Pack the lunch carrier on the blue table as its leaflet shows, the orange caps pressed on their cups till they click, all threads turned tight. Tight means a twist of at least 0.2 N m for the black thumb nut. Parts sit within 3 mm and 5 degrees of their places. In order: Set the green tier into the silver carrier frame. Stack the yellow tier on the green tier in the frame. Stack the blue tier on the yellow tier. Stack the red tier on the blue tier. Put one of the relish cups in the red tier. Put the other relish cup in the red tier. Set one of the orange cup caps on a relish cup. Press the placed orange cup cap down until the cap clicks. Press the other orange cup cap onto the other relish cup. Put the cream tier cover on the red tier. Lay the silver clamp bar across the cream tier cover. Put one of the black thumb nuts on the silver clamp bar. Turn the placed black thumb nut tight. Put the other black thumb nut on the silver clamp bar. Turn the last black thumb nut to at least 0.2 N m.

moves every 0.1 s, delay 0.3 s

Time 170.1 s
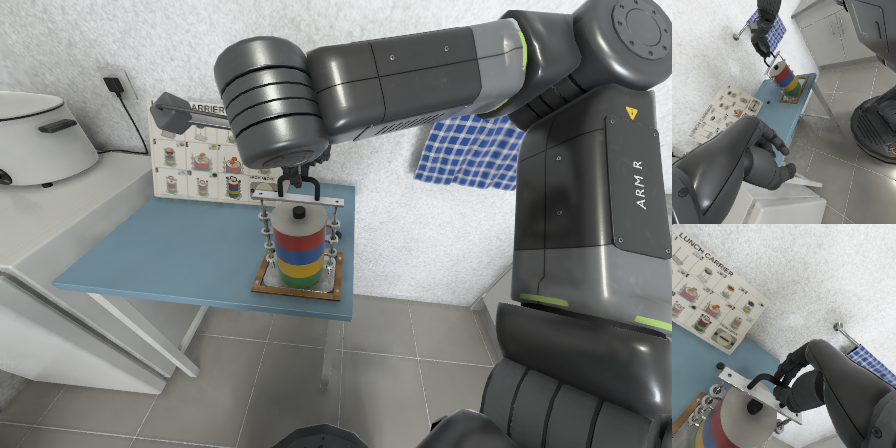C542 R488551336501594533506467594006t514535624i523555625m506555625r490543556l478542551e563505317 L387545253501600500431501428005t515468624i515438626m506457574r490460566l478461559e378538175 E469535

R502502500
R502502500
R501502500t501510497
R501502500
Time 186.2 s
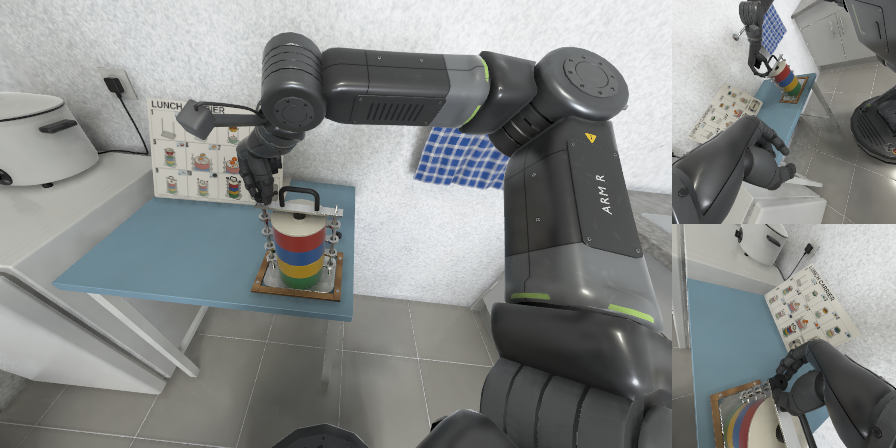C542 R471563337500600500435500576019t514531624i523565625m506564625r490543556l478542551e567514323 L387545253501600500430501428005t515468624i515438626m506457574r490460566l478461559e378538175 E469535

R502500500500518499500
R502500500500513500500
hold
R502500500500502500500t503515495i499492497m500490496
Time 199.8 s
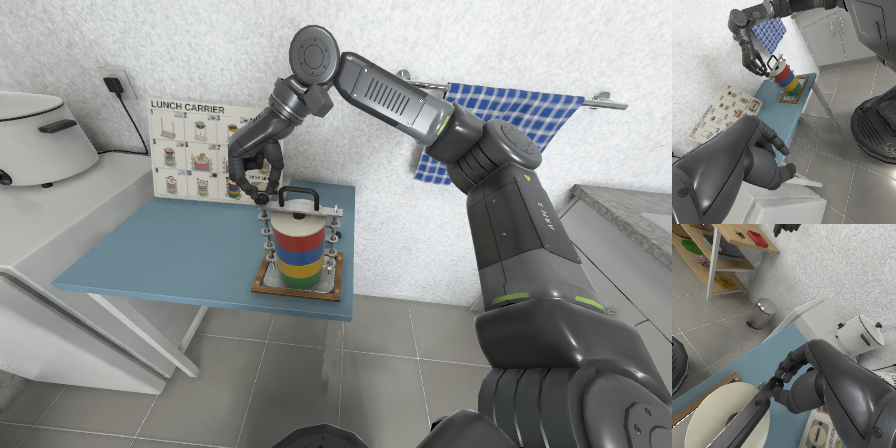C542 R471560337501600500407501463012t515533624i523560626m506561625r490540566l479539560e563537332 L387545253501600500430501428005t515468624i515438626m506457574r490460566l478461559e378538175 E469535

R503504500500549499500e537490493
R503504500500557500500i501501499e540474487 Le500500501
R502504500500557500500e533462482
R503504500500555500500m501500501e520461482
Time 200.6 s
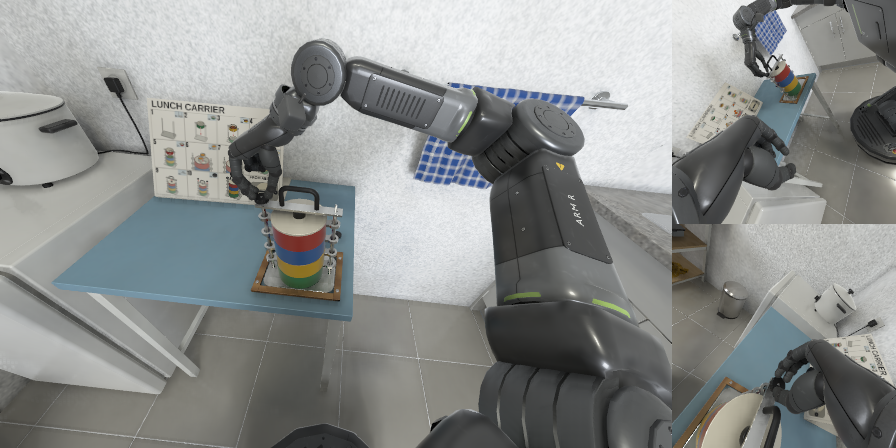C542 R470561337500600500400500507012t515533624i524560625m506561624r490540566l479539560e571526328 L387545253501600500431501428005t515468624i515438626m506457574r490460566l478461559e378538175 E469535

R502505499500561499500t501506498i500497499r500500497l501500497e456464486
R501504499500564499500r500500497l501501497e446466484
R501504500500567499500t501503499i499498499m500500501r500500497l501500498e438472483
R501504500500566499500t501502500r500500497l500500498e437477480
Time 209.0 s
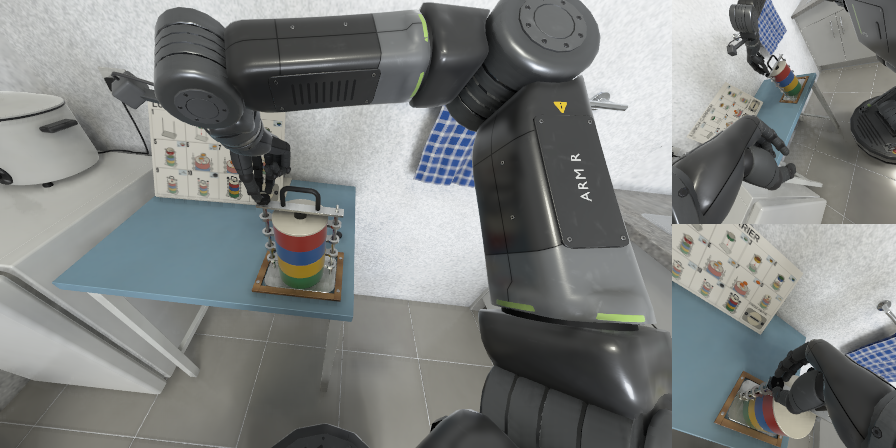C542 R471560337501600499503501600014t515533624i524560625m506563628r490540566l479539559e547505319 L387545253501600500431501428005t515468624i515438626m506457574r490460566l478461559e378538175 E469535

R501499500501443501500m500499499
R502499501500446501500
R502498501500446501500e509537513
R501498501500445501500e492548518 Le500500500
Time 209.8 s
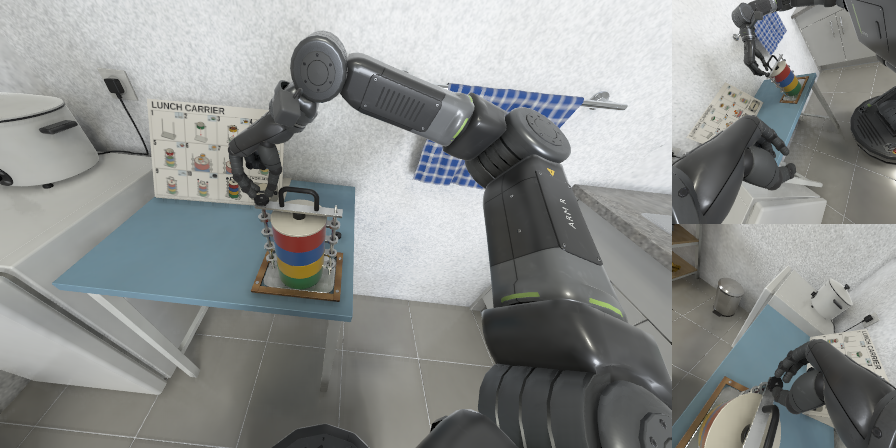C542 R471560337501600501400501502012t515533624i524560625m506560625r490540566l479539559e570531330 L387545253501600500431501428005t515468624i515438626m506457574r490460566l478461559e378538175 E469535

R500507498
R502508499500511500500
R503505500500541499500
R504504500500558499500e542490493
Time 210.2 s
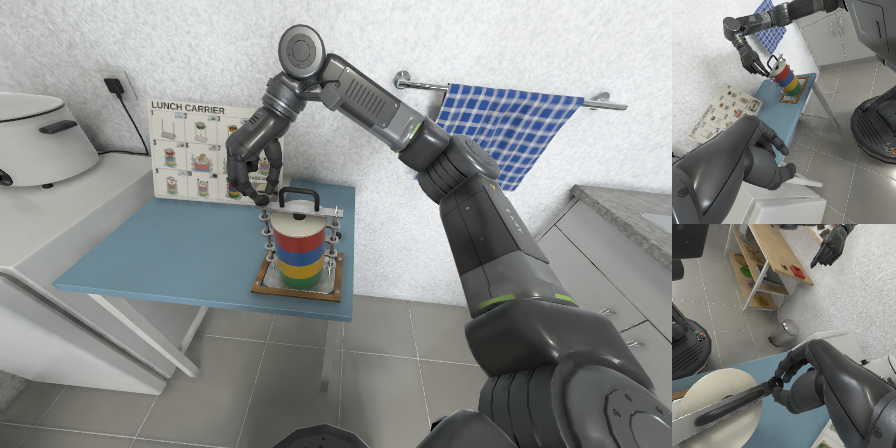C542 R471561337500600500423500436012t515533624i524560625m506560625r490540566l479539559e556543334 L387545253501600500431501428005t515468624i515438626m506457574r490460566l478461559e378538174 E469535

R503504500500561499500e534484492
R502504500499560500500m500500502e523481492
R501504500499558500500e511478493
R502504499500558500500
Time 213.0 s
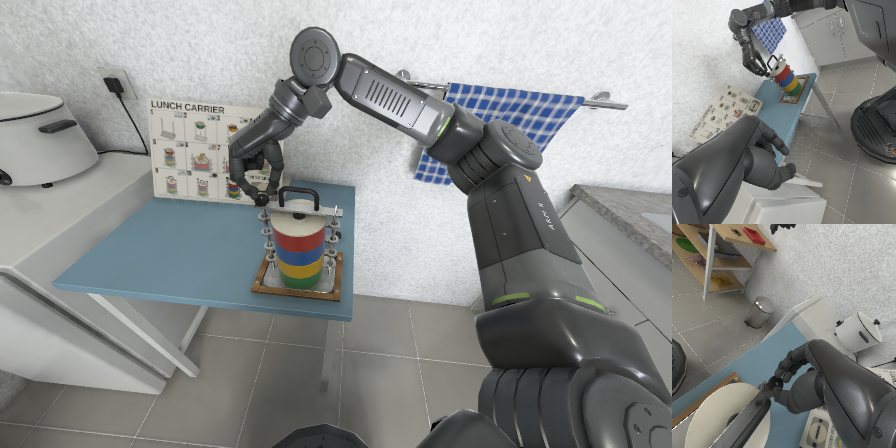C542 R471560337501600500406501465012t515533624i524560625m507560626r490540566l479539559e565536332 L387545253501600500431501428005t515468624i515438626m506457574r490460566l478461559e378538174 E469535

R503505499500536499500e531493495
R504504500500554499500e540483491
R503504500500558500500e538469485
R502504500500556500500m499500501e526462483
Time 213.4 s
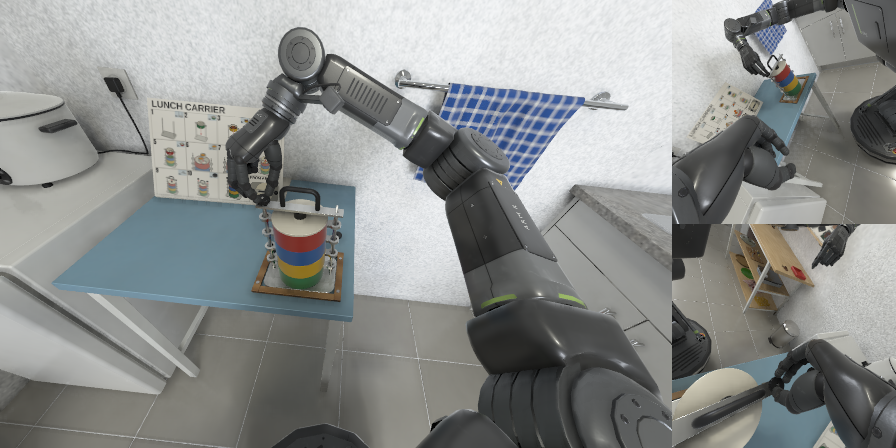C542 R471562337499600500418499443012t515533624i524560625m507559624r490540566l479539559e557540334 L387545253501600500430501428005t515468624i515438626m506457574r490460566l478461559e378538174 E469535

R502504500500554500500e515463484
R502505500499554500500e503469487
R502504499499555500500
R502504499499557499500m500501502
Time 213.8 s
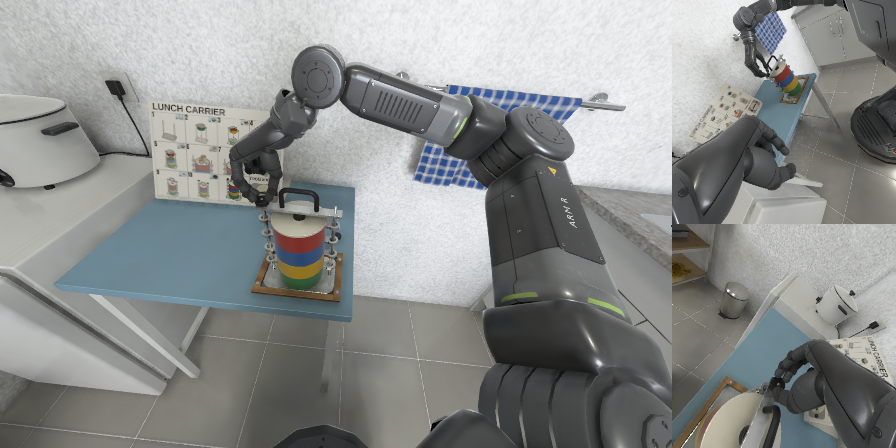C542 R470562337500600500401500514012t515533624i524560625m506560625r490540566l479539559e570530329 L387545253501600500431501428005t515468624i515438626m506457574r490460566l478461559e378538175 E469535

R502504499500559499500
R502505499500563499500e453466488
R502505499500565500500e444468485
R501505499500567500500m501502502e438470480
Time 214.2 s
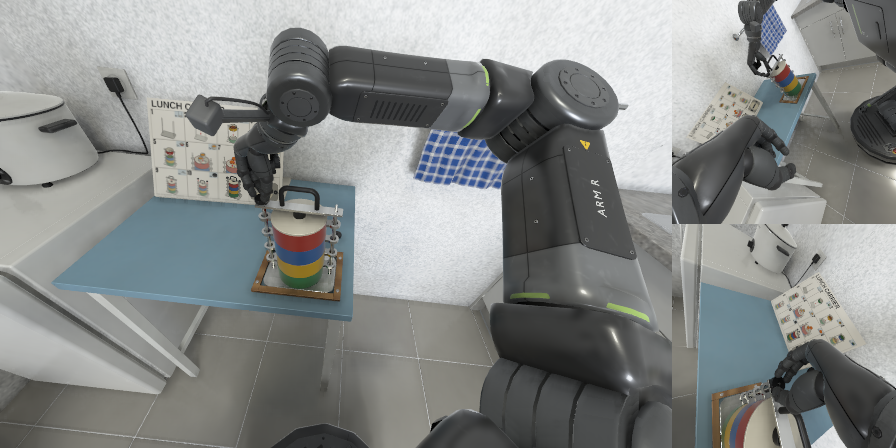C542 R470562337500600500429500570012t515533624i524560625m506560624r490540566l479539559e568517324 L387545253501600500430501428005t515468624i515438626m506457574r490460566l478461559e378538175 E469535

R501505499500560500500e443480482
R502504499500538499500m501502503
Rm500502503
hold
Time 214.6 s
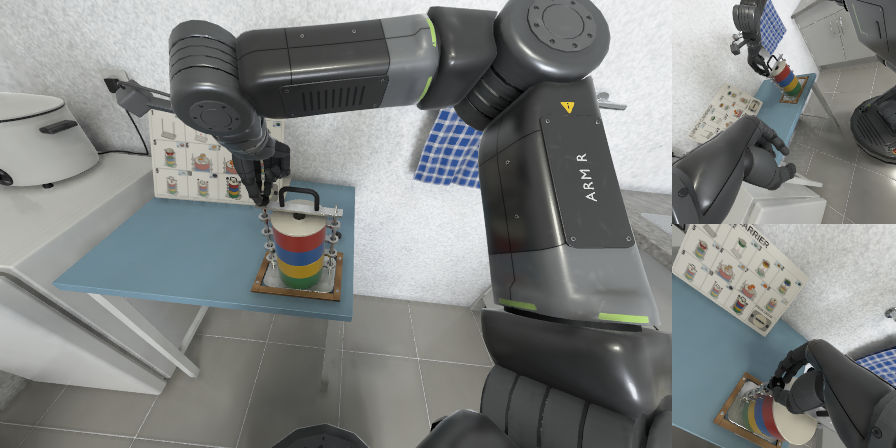C542 R470562337499600500516500599012t515533624i524560625m506560624r490540566l479539559e548505319 L387545253501600500431501428005t515468624i515438626m506457574r490460566l478461559e378538175 E469535

Rm500503502
hold
R501502499m500505503
R501498499m500505503
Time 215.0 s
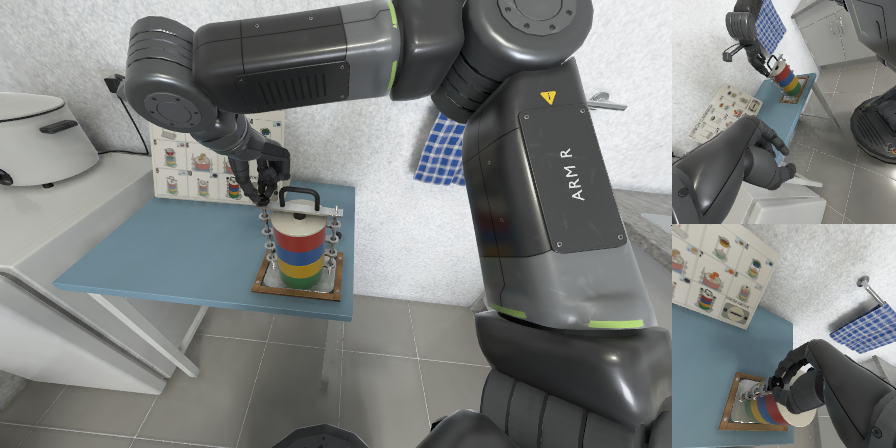C542 R470562337500600500537499593011t515533624i524561625m506558625r490540566l479539559e539502316 L387545253501600500430501428005t515468624i515438626m506457574r490460566l478461559e378538175 E469535

R502495500500490501500m500505503
R503495500500466501500m500505502
R503497501500445501500e552512513
R504498500500436501500m500498498
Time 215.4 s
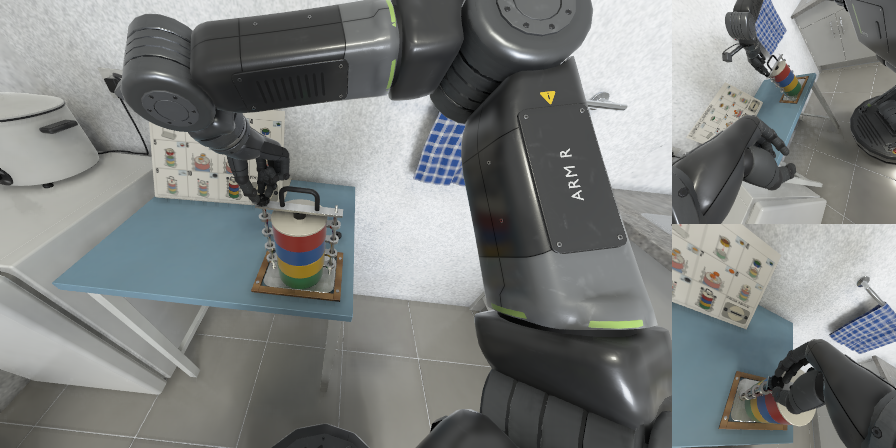C542 R470561337501600500536500593013t515533624i524561626m506560626r490540566l479539559e539502316 L387545253501600500430501428005t515468624i515438626m506457574r490460566l478461559e378538175 E469535

R503498500500435501500m500497498
R502499500501438501500e548534514
R501499501501441501500
R501499501500444501500
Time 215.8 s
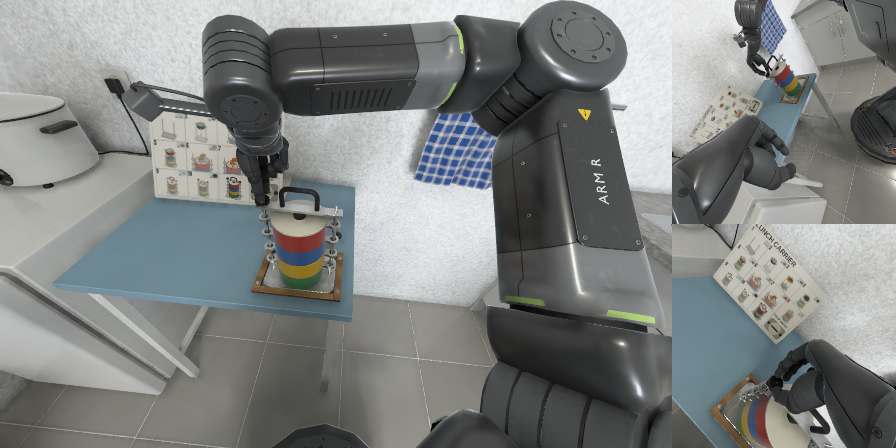C542 R471561337501600499468501595013t515533624i524560625m506562626r490540566l479539559e555507320 L387545253501600500430501428005t515468624i515438626m506457574r490460566l478461559e378538175 E469535

R501498501500445501500e513541515
R501498501500445501500m500499500e498551520
R501499501500444501500e482558522
R502500502499442501500e467553520
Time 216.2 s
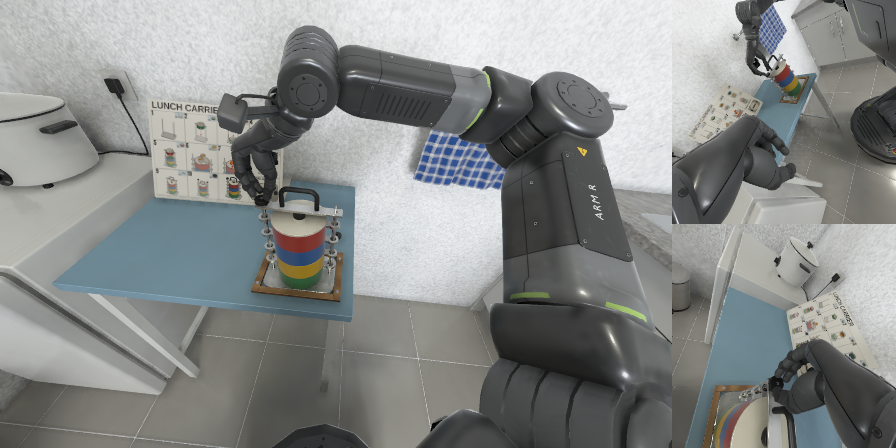C542 R471561337501600500410501545013t515533624i524560625m506561626r490540566l479539559e570520325 L387545253501600500431501428005t515468624i515438626m506457574r490460566l478461559e378538175 E469535

R502501501499438500500
R501502500500444500500
R500505498500465501500
R501508498500496500500
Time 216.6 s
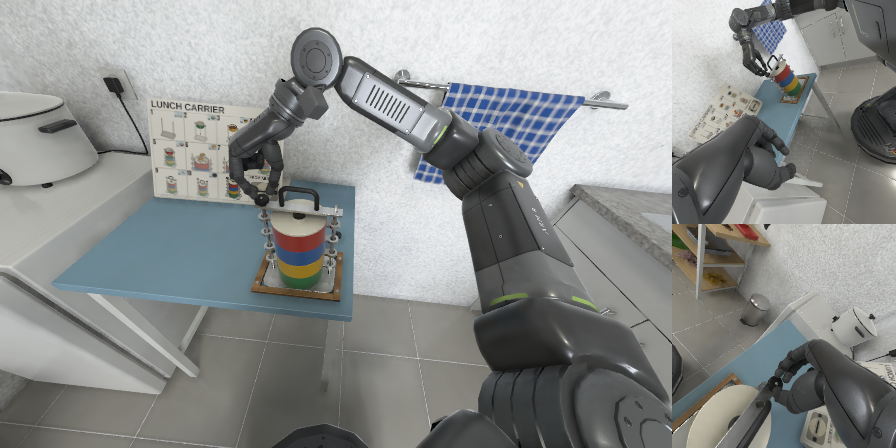C542 R471560337500600500404500471012t515533624i524560625m506560626r490540566l479539559e565539332 L387545253501600500431501428005t515468624i515438626m506457574r490460566l478461559e378538174 E469535

R502506499500530500500
R503504500500553499500m500502501e541492494
R503504500500561499500
R503504500500560499500
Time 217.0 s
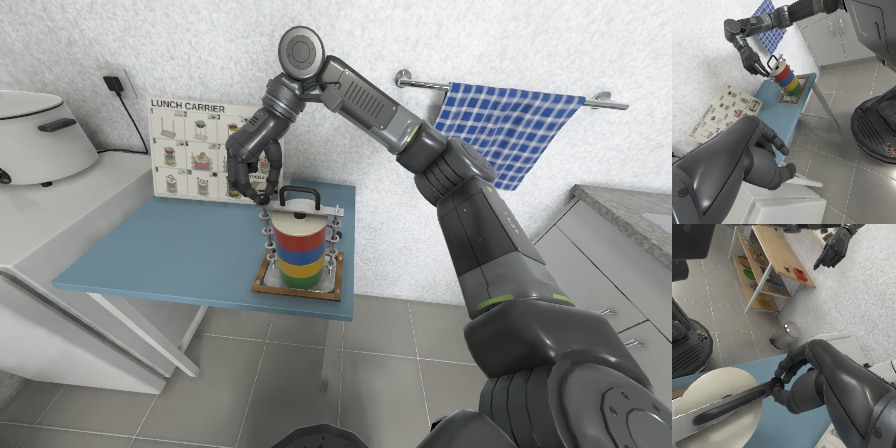C542 R471561337499600500422499437012t515533624i524560625m506559624r490540566l479539559e555544334 L387545253501600500430501428005t515468624i515438626m506457574r490460566l478461559e378538174 E469535

R502505500500559500500
R501505499499559500500
R502504499499559500500m500500502e488475496
R502504499499561500500e475472497
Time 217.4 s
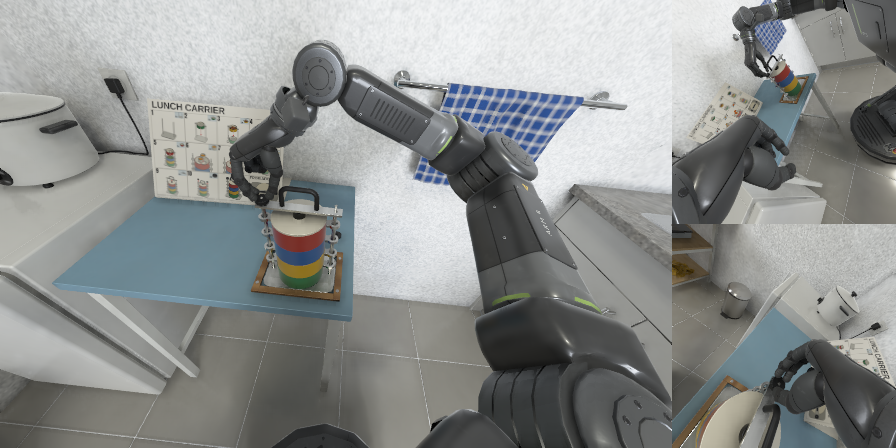C542 R471562337500600500401500513013t515533624i524560625m506561624r490540566l479539559e567540333 L387545253501600500431501428005t515468624i515438626m506457574r490460566l478461559e378538175 E469535

R501505499500563499500e463468496
R501505499500565499500e453466493
R500505499500566499500e446460486
R501505498500568499500m501502502e444448473
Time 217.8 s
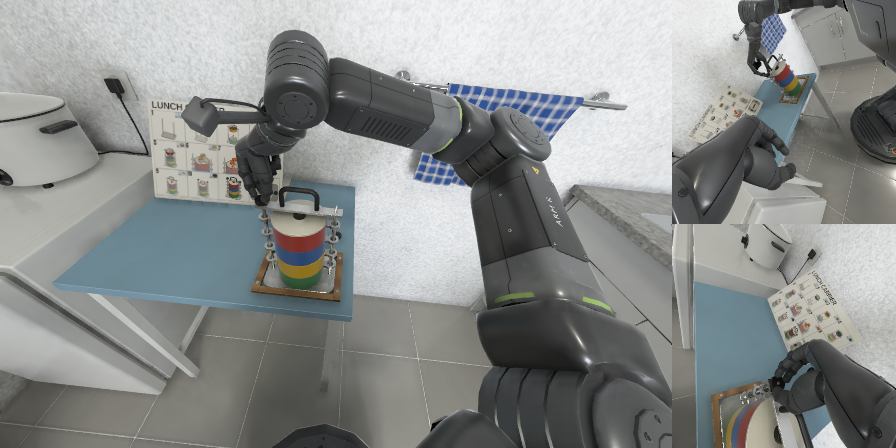C542 R470562337499600500440500580012t515533624i524560625m506560625r490540566l479539559e565531331 L387545253501600500430501428005t515468624i515438626m506457574r490460566l478461559e378538175 E469535

R501502499500555500500m501503503e455450469
R502497499500532500500e475465475
R502495500500497500500
R503496500500465500500e531500503
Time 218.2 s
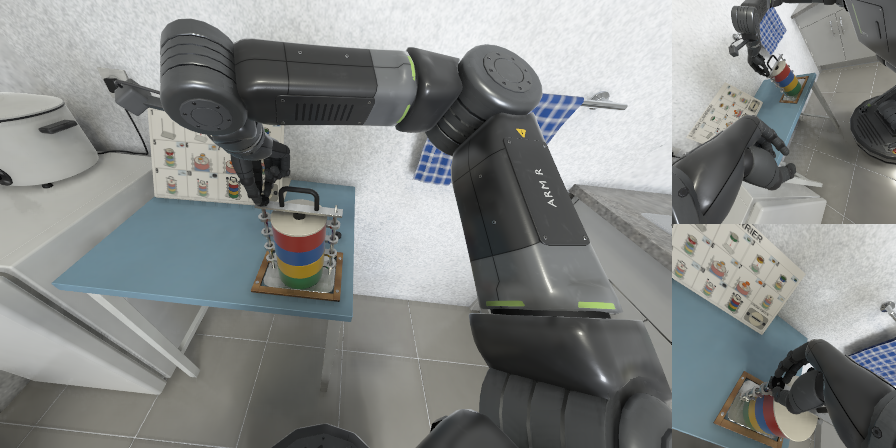C542 R470562337500600500522500598012t515533624i524561625m506559624r490540566l479539559e546516325 L387545253501600500430501428005t515468624i515438626m506457574r490460566l478461559e378538175 E469535

R504497501500444501500e550517514
R504497500500435501500m499499499e558528517
R503499500501435501500m499499498e555532514
R502498500501436501500
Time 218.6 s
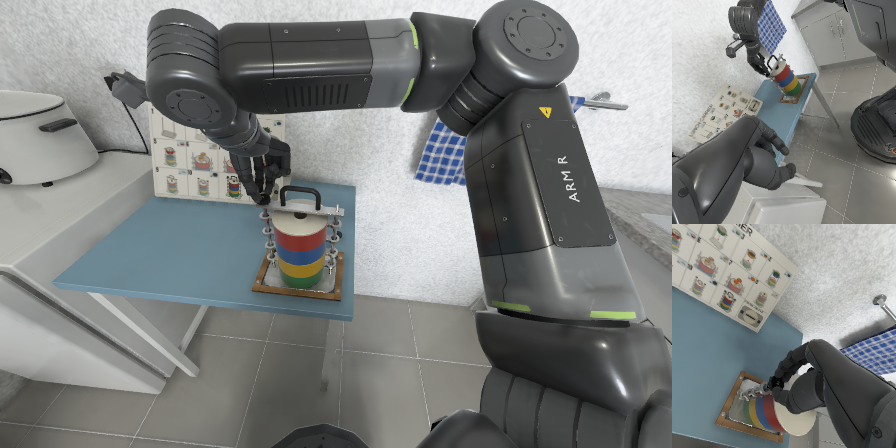C542 R471561337501600499519500598013t515533624i524560625m507562627r490540566l479539559e545507320 L387545253501600500430501428005t515468624i515438626m506457574r490460566l478461559e378538175 E469535

R501499500500439501500
R501498501500442501500
R501498502500444502500
R501498501500444502500e497538513 Le500500500
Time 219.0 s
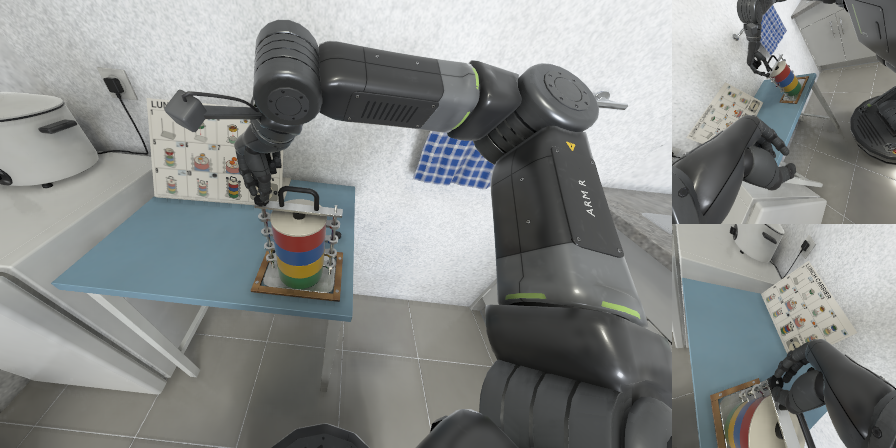C542 R471561336502600500430501572012t515533624i524560625m506561625r490540566l479539559e565518326 L387545253501600500431501428005t515468624i515438626m506457574r490460566l478461559e378538175 E469535

R502499501500444501500
R501500501500440500500
R500499501500436500500
R500503499500450501500
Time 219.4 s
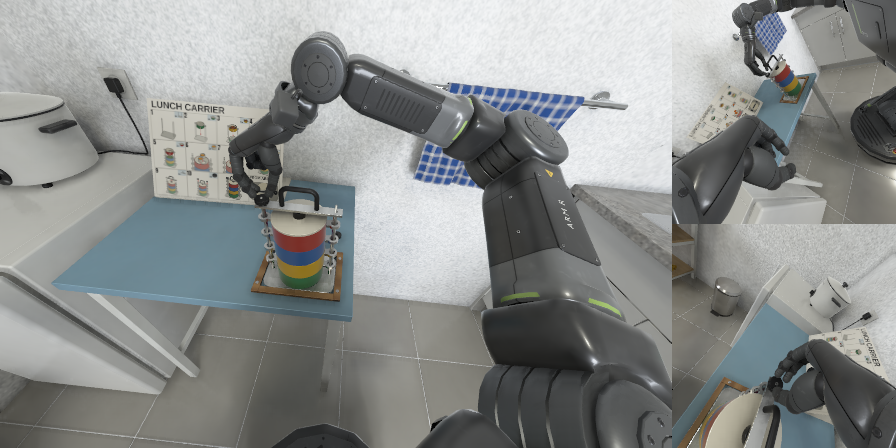C542 R471560337501600500401501514012t515533624i524560625m506561625r490540566l479539559e570532330 L387545253501600500431501428005t515468624i515438626m506457574r490460566l478461559e378538175 E469535

R500507499500473501500
R502508499500507500500e510501499
R503505499500538499500e532493495
R503504500500557499500e543481490
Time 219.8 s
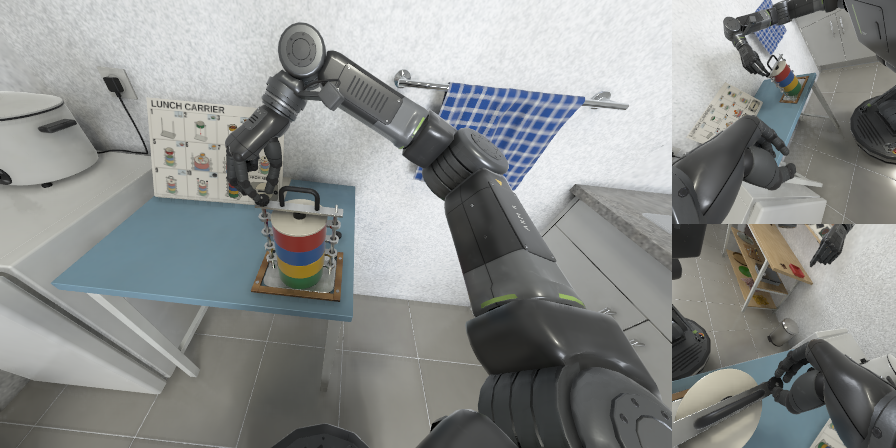C542 R471561337500600500422500437012t515533624i524560625m506561625r490540566l479539559e557540334 L387545253501600500430501428005t515468624i515438626m506457574r490460566l478461559e378538174 E469535

R503504500500562500500e540465483
R502504500499559500500e528451479
R503504499499555500500t500501500m501499502e514456481
R502504499499553500500e500464485
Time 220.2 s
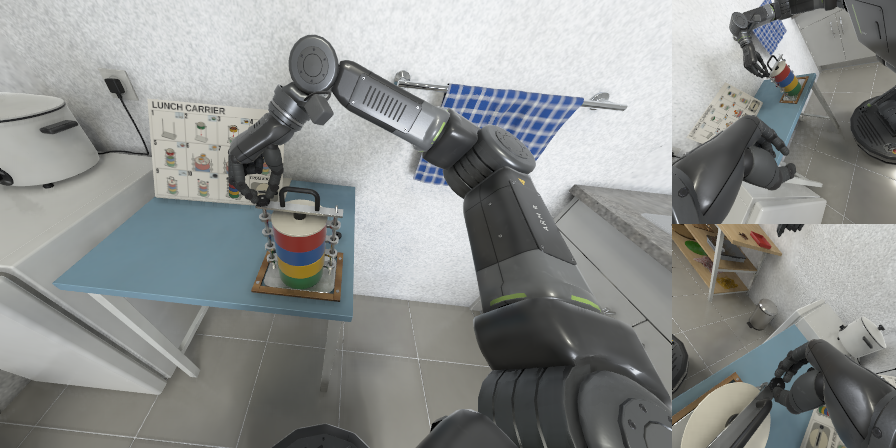C542 R470562337500600501402500481013t515533624i524560625m506561624r490540566l479539559e565538333 L387545253501600500430501428005t515468624i515438626m506457574r490460566l478461559e378538175 E469535

R502504499500554500500e487469489
R502505500500556499500e474468490
R503505499499559499500e462465488
R502505499499564499500t500499500m499500501e450465486
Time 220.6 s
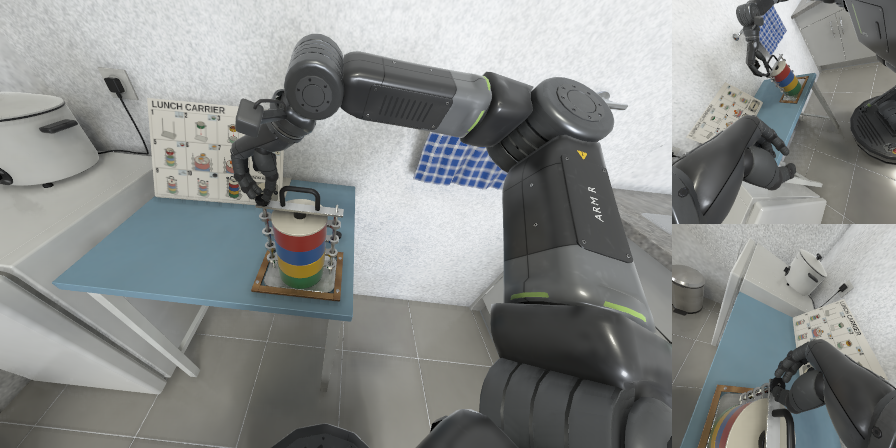C542 R470562337499600500414500551012t515534624i524560625m507560625r490540566l479539559e572521326 L387545253501600500431501428005t515468624i515438626m506457574r490460566l478461559e378538175 E469535

R502506499499567500500e441470484
R502506500500568499500m499499501e436475481
R503506499500556499500e446483482
R504505498500533499500
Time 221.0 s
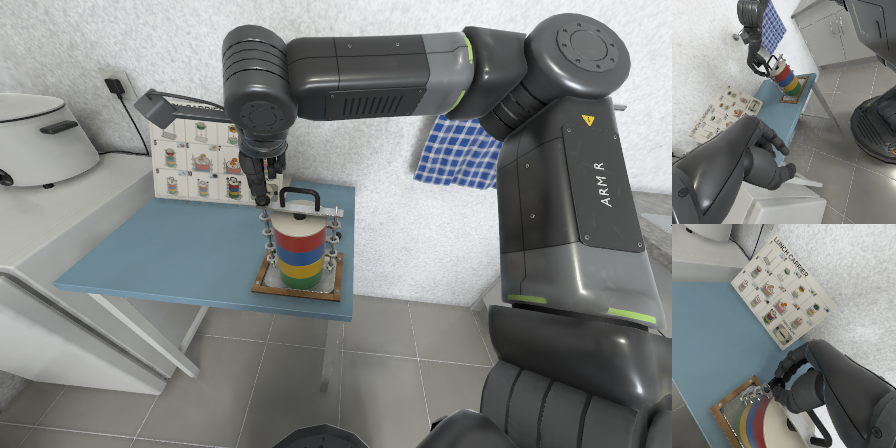C542 R470562337499600500465500594012t515534624i524560625m507561625r490540566l479539559e559509321 L387545253501600500430501428005t515468624i515438626m506457574r490460566l478461559e378538175 E469535

Rm499497501
hold
Rm498496500
Rm498496500
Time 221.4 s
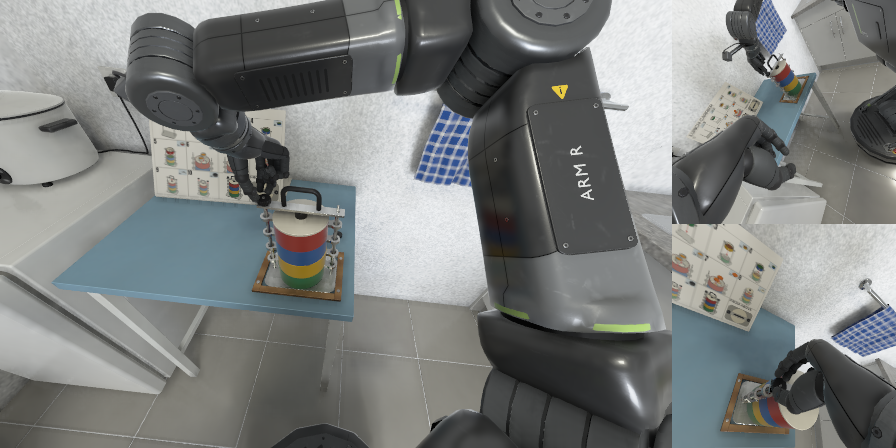C542 R470561337500600501535499594014t515533624i524560625m507563626r490540566l479539559e541501314 L387545253501600500431501428005t515468624i515438626m506457574r490460566l478461559e379538175 E469535

R503502497
R503497497499498500500m499495500
R504496498499479500500m499495499
R503496500500455501500m500498499e542508511
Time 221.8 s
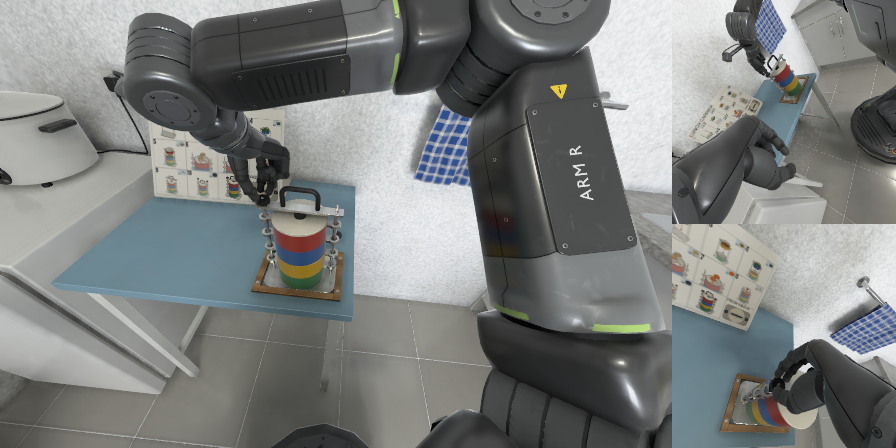C542 R470561337500600501537499593013t515533624i524560625m506562626r490540566l479539559e540500314 L387545253501600500430501428005t515468624i515438626m506457574r490460566l478461559e378538175 E469535

R503498501500439500500m501502499e557516515
R503499500500435501500m501503500
R502499501500436501500
R502499501500440501500e543535514
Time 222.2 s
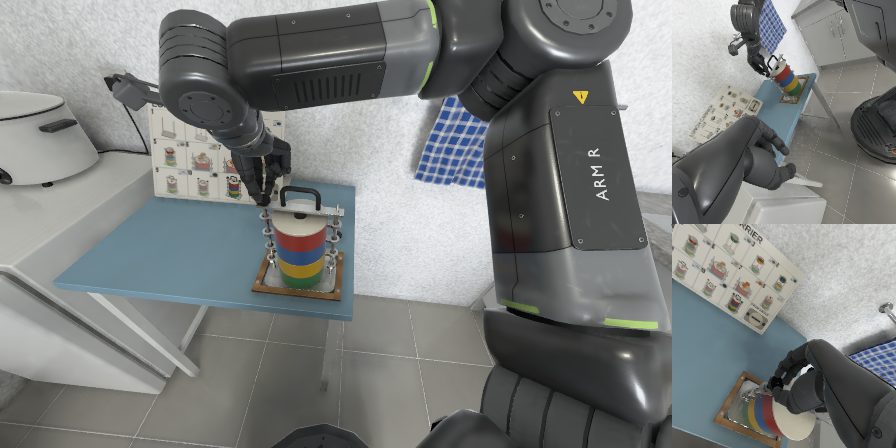C542 R471561337500600500500500600011t515533624i524560625m505557625r490540566l479539559e547502316 L387545253501600500431501428005t515468624i515438626m506457574r490460566l478461559e378538175 E469535

R501499501501443501500
R501498500501445501500
R501498501500446501500e506546519
R501498501500445501500e491556523 Le500499500
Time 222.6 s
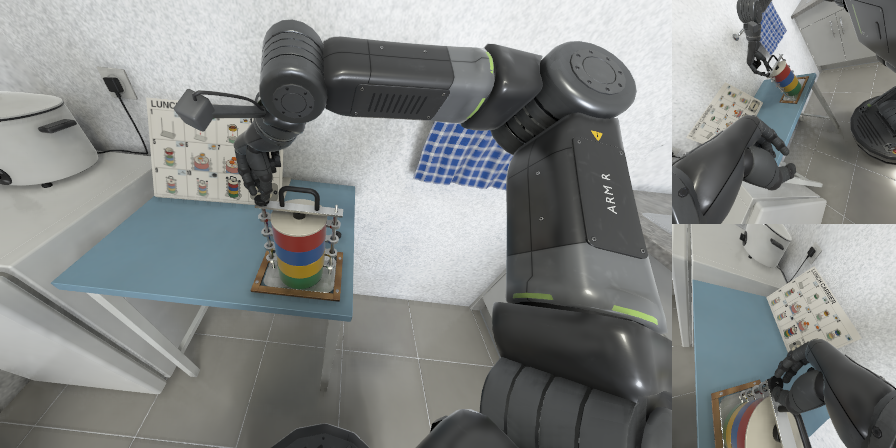C542 R471561337501600499433501574012t515533624i524560625m506560625r490540566l479539559e567513322 L387545253501600500431501428005t515468624i515438626m506457574r490460566l478461559e378538175 E469535

R502500502499443501500
R502501502499439500500
R501500501500437500500
R500503499500453501500
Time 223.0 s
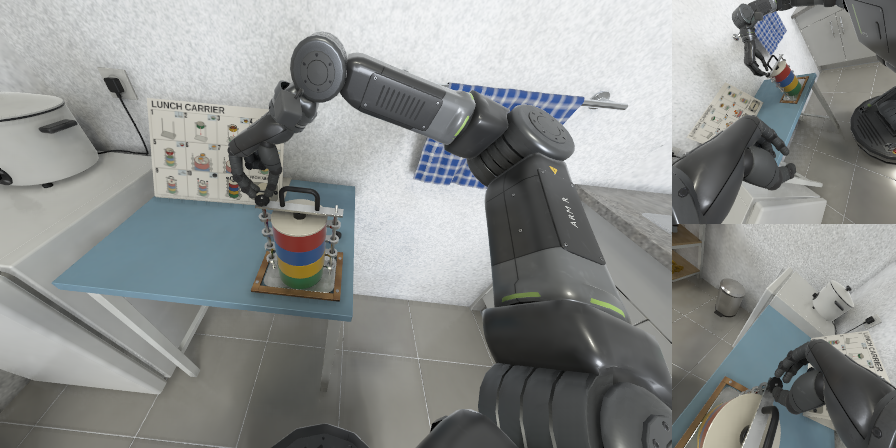C542 R471560337501600501400501500012t515533624i524560625m506560625r490540566l479539559e570530329 L387545253501600500431501428005t515468624i515438626m506457574r490460566l478461559e378538175 E469535

R500508498500479501500
R502508499500514500500
R503505499500543499500
R503504500500558499500t500501500e542482490
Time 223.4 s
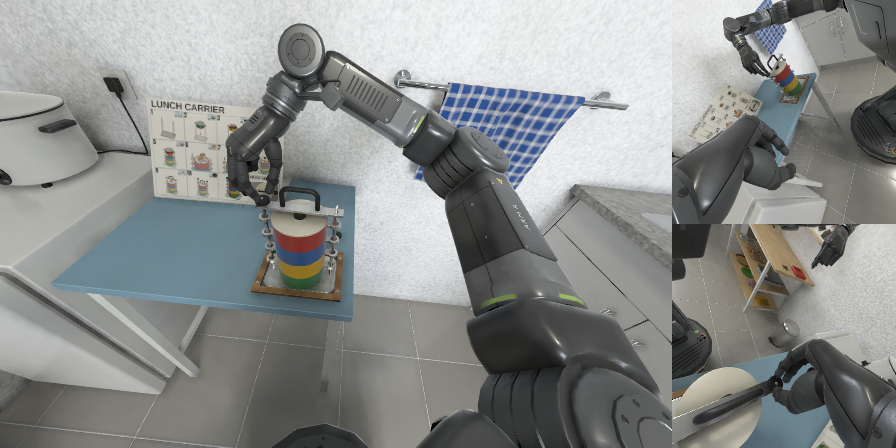C542 R471561337500600500423500436012t515533624i524560625m506560625r490540566l479539559e557539333 L387545253501600500431501428005t515468624i515438626m506457574r490460566l478461559e378538174 E469535

R503504500500559499500m500501501
R502504500500557500500
R501504500499555500500m500501502
R501504500499554500500e496473492
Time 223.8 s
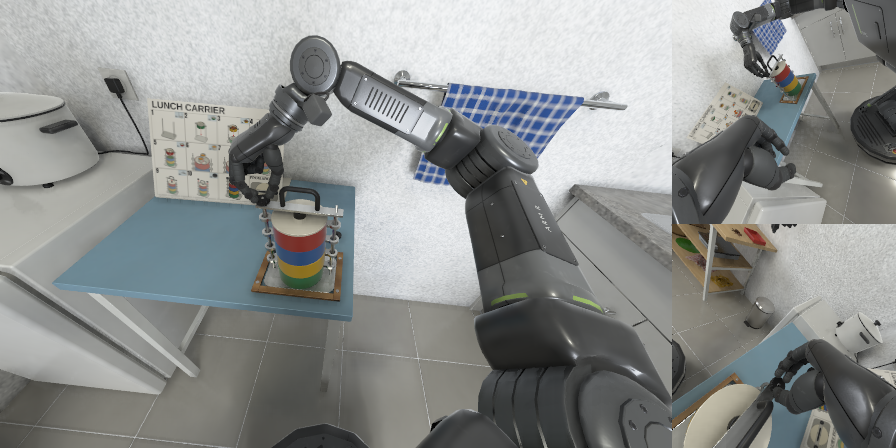C542 R471562337500600501401500484012t515533624i524560625m506560624r490540566l479539559e565538333 L387545253501600500430501428005t515468624i515438626m506457574r490460566l478461559e378538175 E469535

R502504500500556500500
R502505500500560499500m500502502
R503505501500563499500
R504506502499565499500e450466489
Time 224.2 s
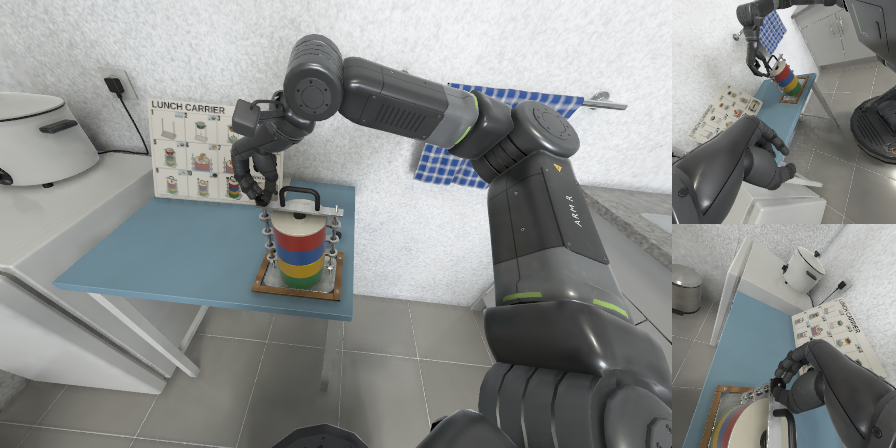C542 R470562337500600500416500554012t515534624i524560625m506560625r490540566l479539559e570528329 L387545253501600500431501428005t515468624i515438626m506457574r490460566l478461559e378538175 E469535

R504506501500550500500m499498501e459472488
R504505500500526499500
hold
Rm500501502
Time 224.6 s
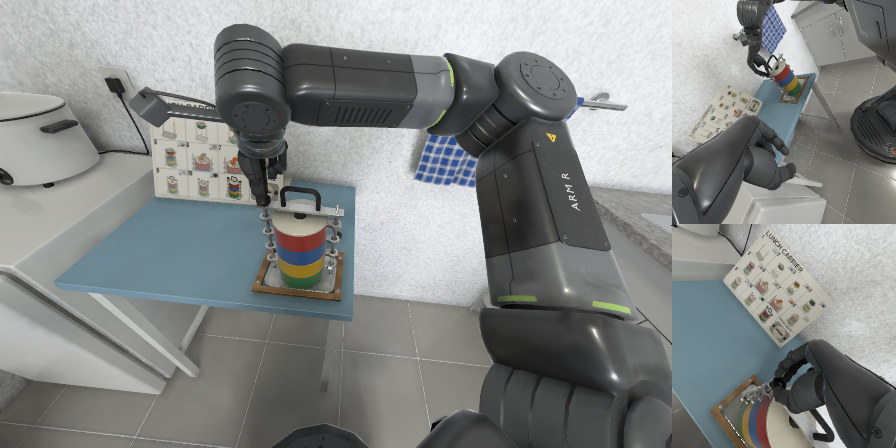C542 R470562337499600500472500596012t515534624i524560625m507561625r490540566l479539559e557516326 L387545253501600500430501428005t515468624i515438626m506457574r490460566l478461559e378538175 E469535

R504505499500501500500
Rm500502503
hold
R503503499t500496500i500504500m500506502
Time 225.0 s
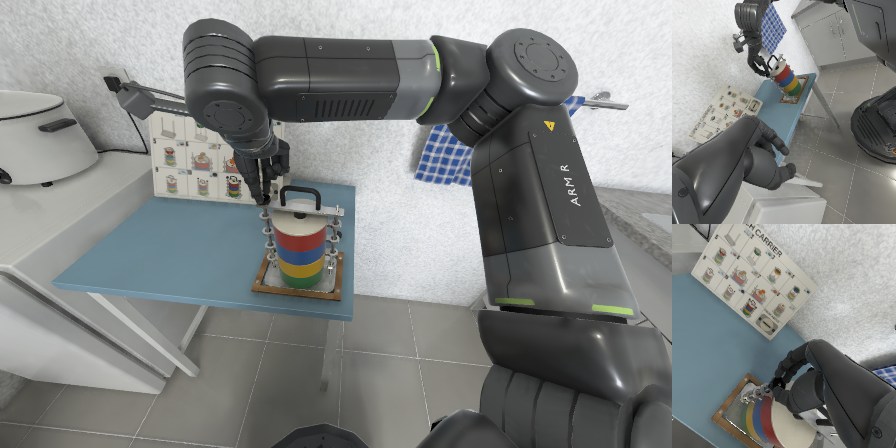C542 R470561337500600500493500600011t515534624i524560625m506560625r490540566l479539559e551512324 L387544253501600500430501428005t515468624i515438626m506457574r490460566l478461559e378538175 E469535

R504499499t500490500i500510500m499514502
R504496499499496500500t500490500i500510500m499516501
R503495500499481500500m499516501
R502496500500466500500m500504499
